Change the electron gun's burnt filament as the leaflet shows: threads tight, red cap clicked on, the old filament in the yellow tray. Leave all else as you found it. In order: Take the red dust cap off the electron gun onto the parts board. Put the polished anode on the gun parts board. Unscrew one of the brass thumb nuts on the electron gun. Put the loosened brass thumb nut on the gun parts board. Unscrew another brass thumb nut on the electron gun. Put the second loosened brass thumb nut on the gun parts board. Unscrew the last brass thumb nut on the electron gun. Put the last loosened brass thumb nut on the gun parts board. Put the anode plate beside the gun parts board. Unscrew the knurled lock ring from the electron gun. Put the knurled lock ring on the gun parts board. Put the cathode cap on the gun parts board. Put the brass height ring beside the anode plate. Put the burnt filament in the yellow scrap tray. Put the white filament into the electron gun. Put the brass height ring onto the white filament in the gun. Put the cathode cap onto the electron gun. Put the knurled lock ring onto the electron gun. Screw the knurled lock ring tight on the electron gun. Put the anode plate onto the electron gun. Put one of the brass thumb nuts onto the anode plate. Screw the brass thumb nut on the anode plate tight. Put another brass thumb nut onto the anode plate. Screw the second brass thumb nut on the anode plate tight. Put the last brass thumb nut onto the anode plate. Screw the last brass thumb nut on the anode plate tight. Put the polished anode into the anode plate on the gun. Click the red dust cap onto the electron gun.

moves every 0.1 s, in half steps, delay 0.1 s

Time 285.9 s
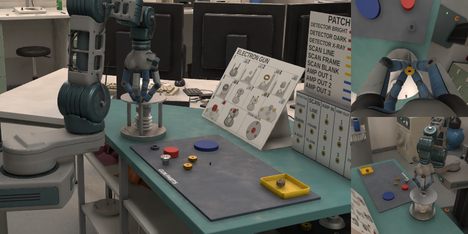C517 R471622693500600500406500534021t500481656i520500657m500520657r480500657e439541630

R500498502500614500500
R500498500498614500500
R500498500498614500500
R500498502500614500500
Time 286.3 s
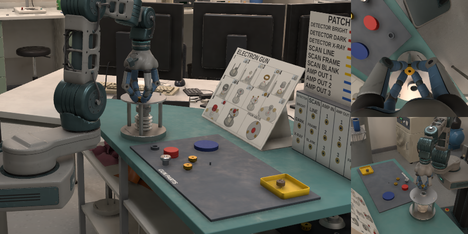C517 R471622693500600500462500593021t500480656i520500657m500520657r480500657e435541632

R500498500500614500500
R502498500500614500500
R502498500500614500500
R502498500500614500500
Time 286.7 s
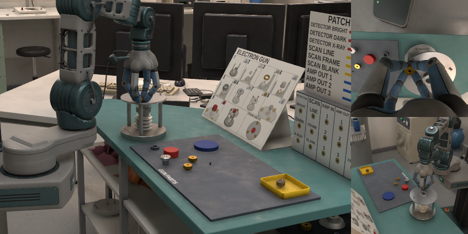C517 R471622693500600500543500590021t500480656i520500657m500520657r480500657e431541635

R502498500500614500500
R502498500500614500500
R500498500500614500500
R500498500500614500500
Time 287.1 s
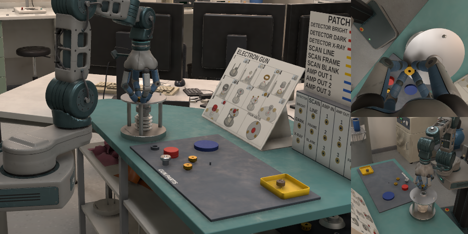C517 R471622693500600500596500529021t500480656i520500657m500520657r480500657e428541637

R502498500500614500500
R500498500500614500500
R500498500500610500500
R500498500500604500500
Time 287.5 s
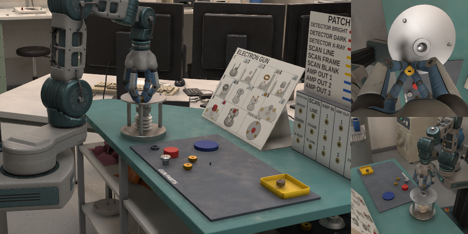C517 R471622693500600500586500449021t500480656i520500657m500520657r480500657e424541640

R500498500500592500500
R500498500500578498500
R500498500500556498500
R500498500500528500500
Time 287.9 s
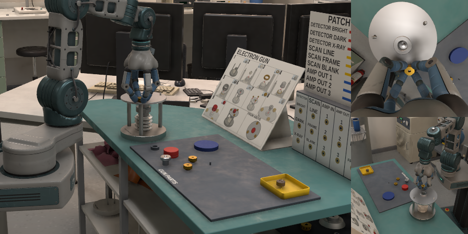C517 R471622693500600500540500408021t500480656i520500657m500520657r480500657e422541642

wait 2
Rt500505498i490500496m500490495r511500495
Rt500502499i497500498m500496498r504500498
Rt500499500i501500500m500501500r499500500
Rt500497500i503500500m500503500r497500500
